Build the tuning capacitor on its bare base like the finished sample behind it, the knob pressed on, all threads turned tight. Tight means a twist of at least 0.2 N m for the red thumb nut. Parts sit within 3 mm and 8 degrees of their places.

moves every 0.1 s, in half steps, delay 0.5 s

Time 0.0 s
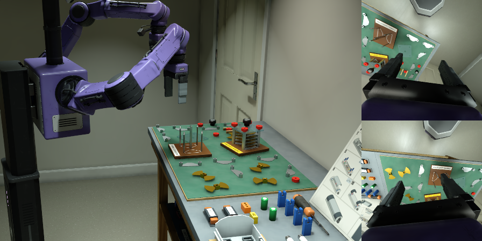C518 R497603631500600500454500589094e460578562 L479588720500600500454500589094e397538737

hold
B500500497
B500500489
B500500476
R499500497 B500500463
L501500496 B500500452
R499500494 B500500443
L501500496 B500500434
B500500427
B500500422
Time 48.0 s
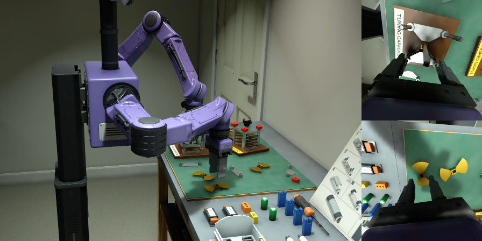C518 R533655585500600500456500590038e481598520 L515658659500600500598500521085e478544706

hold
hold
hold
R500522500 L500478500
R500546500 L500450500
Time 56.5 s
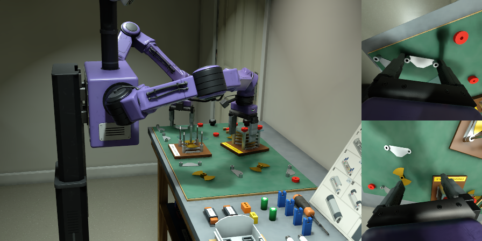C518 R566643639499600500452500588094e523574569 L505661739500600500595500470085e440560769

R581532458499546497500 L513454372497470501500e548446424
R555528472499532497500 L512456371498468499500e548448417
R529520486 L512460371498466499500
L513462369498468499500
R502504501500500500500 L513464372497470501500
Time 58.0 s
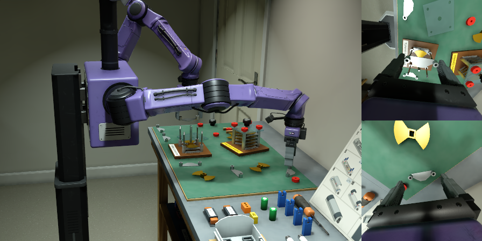C518 R602655620500600500533500594094e528586582 L511635677500600501598500519085e461535725

L500504500
L499512502
L499522502
L497530501
L498532499
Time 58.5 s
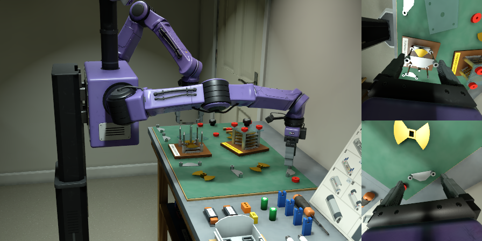C518 R602655620500600500533500594094e528586582 L512638676500600500598500520085e462536725

L500530500
L500520500
hold
hold
hold
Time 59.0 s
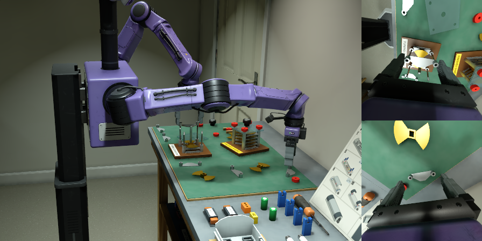C518 R602655620500600500533500594094e528586582 L511641677500600500598500520085e464537724

L500522500
L500544500
L500558500
L500552500
L500532500e519512493
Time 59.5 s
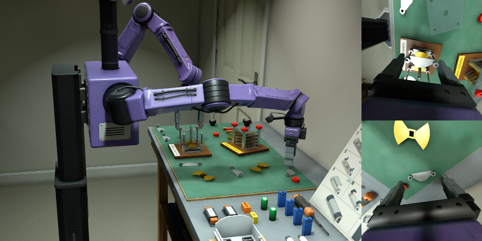C518 R602655620500600500533500594094e528586582 L511645676500600500598500520085e465537723

Le508506498
hold
L499500502501500498510
hold
L500500500
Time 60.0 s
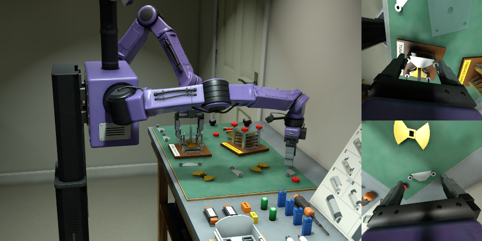C518 R602655620500600500533500594094e528586582 L512655676499600500598501520085e471540720

hold
hold
hold
R500524500 L500480500
R500546500 L500456500
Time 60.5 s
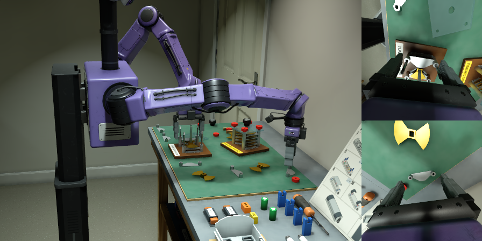C518 R602655620500600500533500594094e528586582 L511655677500600500598500520094e471540719

R498560499 L500428500
R500554500 L498414503499498502500
R500534500 L495414518499484502500
L489426538500468500500
R500502500 L481444569500444500500e430482547
R500500500500500500479 L472458592502428501500e428494572
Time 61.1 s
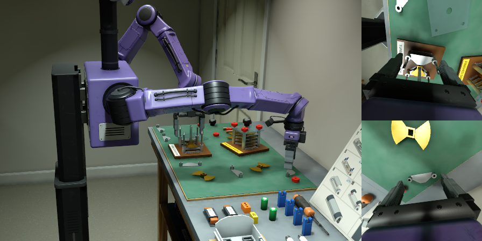C518 R602661620499600500533500594094e529589583 L512649676500600500598499520094e467538722

L469468607501414503500e431512596
L471476613502410501500e434526603
L470482610502406501500e433538604
L471486608502406501500e431550603
L468488609502406501500e427560598
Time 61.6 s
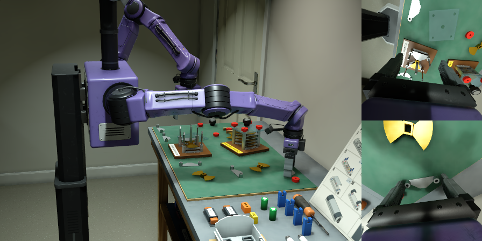C518 R602666619500600500533500594085e529591584 L509633686501600500588500547094e453534731

R498496499 L469488611502408501500e428586608
R498478499 L470492610502414501500e432618616
R497454501500498500500 L472496604502424501500e443644611
R486434507500490500500 L477506585502442501500e457632582
R466428516500476500500 L482510563502460501500e470602552
